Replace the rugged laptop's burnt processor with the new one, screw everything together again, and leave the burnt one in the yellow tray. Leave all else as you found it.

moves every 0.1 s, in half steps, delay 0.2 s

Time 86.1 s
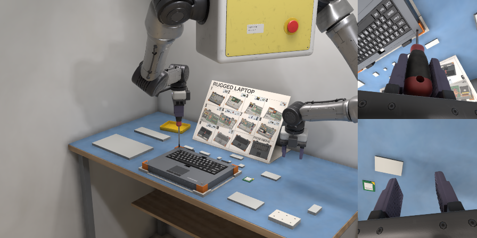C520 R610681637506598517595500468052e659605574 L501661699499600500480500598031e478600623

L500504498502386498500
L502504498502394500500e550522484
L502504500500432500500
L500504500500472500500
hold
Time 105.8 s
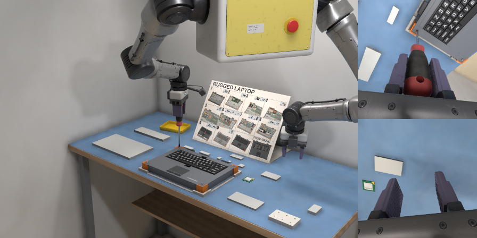C520 R610681637506598517595500468052e659605574 L502661699500600500479500402031e467587630

L498502500500378500500
L498502500500378500500e511516491
L498502498500378500500
L500502498500378500500
L500504498500378500500
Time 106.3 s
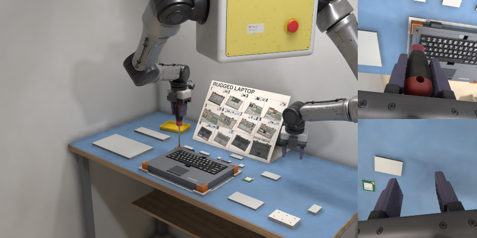C520 R610681637506598517595500468052e659605574 L502661699500600500579500439031e470592627

L498504500500378500500
L498502500500378500500
L500504498500378500500e519516490
L500504498500378500500
L500504498500380498500
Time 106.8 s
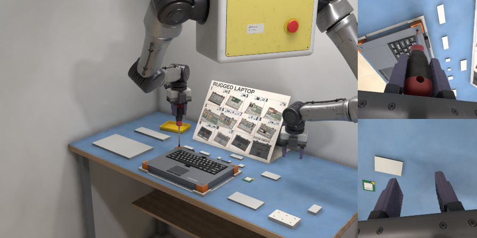C520 R610681637506598517595500468052e659605574 L501661700500600500589500545031e475597624

L500504498500380500500
L500504498502378500500
L500504498502378500500
L500504498502378498500e529514488
L500504498502378498500
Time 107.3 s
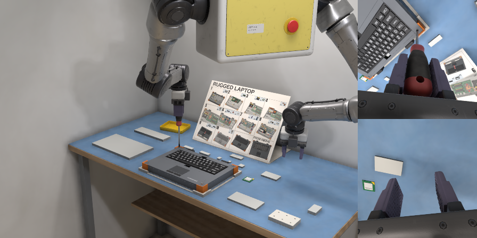C520 R610681637506598517595500468052e659605574 L501661699499600500498500600031e482602621

L502504498502378500500
L502502500500388500500e547514490
L500504500500428500500
hold
L500504498
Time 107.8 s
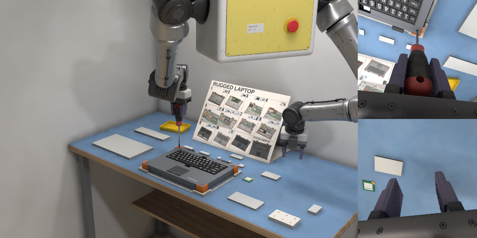C520 R610681637506598517595500468052e659605574 L501661699499600500410500544031e492605619

hold
L500502498
L500494498500508500500
L500486498500522500500
L498484500500560500500
